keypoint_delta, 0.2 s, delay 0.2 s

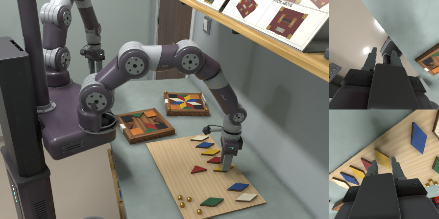R 276 715 907, 0 100 0, -5 0 -100, 41. L -318 597 1452, 1 100 1, 82 0 -57, 42. Base. Camera 756, 3 48 88, 100 -6 0

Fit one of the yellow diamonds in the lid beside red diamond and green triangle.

R501509501 L500500500 B500500500
